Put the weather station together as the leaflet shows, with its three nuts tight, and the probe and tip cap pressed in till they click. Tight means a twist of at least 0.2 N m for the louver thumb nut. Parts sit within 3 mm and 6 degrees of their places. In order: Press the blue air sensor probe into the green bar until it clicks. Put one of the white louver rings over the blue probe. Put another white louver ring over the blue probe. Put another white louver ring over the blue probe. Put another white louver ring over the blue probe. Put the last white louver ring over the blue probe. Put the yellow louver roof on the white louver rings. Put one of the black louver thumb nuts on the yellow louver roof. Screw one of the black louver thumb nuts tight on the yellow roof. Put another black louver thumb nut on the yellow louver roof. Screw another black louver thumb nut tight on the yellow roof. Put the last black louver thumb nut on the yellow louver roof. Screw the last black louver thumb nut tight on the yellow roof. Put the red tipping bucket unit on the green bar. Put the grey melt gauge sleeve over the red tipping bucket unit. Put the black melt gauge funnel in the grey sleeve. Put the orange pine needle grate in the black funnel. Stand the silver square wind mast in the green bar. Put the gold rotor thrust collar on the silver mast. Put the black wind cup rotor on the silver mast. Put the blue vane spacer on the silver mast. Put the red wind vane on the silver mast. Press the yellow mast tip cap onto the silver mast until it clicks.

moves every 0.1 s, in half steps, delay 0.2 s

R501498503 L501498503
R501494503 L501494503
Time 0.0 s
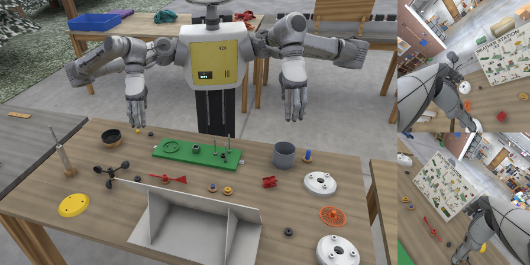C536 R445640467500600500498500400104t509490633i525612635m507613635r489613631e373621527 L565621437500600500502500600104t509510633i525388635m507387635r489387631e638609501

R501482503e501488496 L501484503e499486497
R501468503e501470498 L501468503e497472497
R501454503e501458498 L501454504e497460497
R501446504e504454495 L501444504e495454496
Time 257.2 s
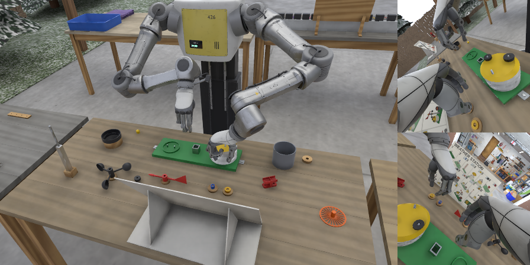C536 R484667485500600500480500402033t515526634i525575635m507575635r489544571e412645546 L515681449500600501590501456033t515474634i526425635m507425636r489456571e602609488

R467482504500496500500 L467504506500492500500
R446472504500492500500 L443510509498488499500
R425464503500488500500 L420514512498484499500
R410458505500486500500 L403518513498482499500
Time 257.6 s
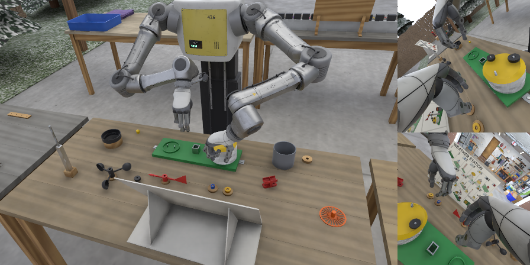C536 R481666485500600500482500402033t515526634i525575635m507575635r489544571e409644547 L512682450500600501591501458034t514475634i526424635m507424636r489456571e600610488

R402454504501486498500e414456544 L393518514498478499500e430518484
R400452503501484498500 L391520513497478501500e423516484
R400450503500484500500 L393520514497478501500e420516487
R402450504500486500500 L393520514497478501500
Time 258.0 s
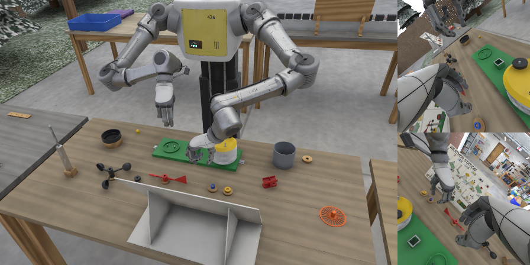C536 R463658485500600500491500400033t515526634i525575635m507575635r489544571e394637554 L493686452501600501596500471035t514475634i526424635m507423636r489456571e588614485

R402450504500486500500 L393518514497476501500
R402452504500486500500 L393520514497476501500
R402450504500484500500 L393520514497476501500
R406452503500486500500 L393520514497478501500
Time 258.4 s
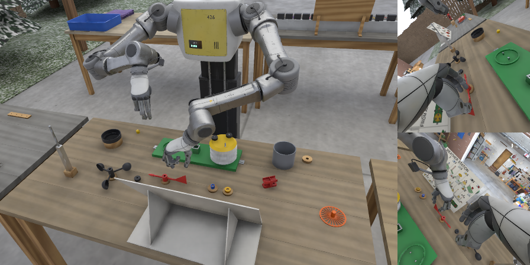C536 R443648486500600500503500400033t515526634i525575635m507575635r489544571e378627566 L470690454501600501599499486035t514475634i526424635m507423636r489456571e572617483

R411456503500488500500 L395520512497478501500
R425462503500488500500 L400520512497478501500e400520522
R442468502500490500500 L406518512497478501500
R461478502500494500500 L419514510495482503500
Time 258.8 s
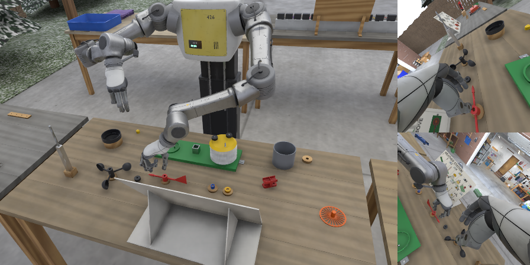C536 R422638486500600500513500401033t515526634i525575635m507575635r489544571e367616578 L448695456501600502600499503035t514475634i526424635m507423636r489456571e552623485

R477486501 L436510509495486503500
R491492501 L458506505497490501500
R500496500500500500500 L473504504497494501500
R504498501 L489500503497496501500
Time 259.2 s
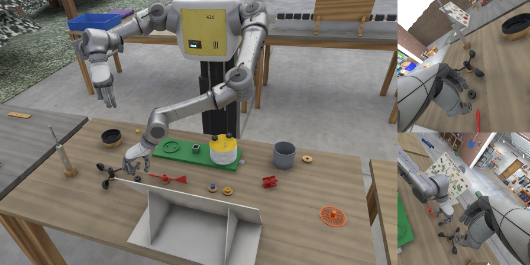C536 R412634486500600500519500402033t515526634i525575635m507575635r489544571e364612583 L430699458501600501599499515035t514475634i526424635m507423636r489456571e535626490

hold
hold
hold
hold
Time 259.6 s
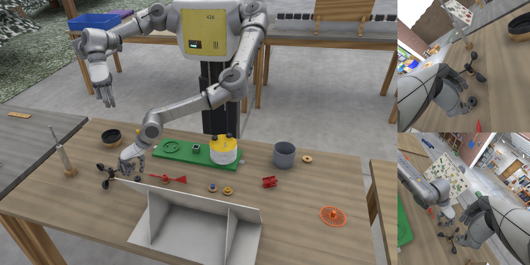C536 R412633486500600500519500402033t515526634i525575635m507575635r489544571e364611583 L426700458501600500598499519035t514475634i526424635m507423636r489456571e531627492

hold
R506498500 L504496501
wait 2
L504498501
hold
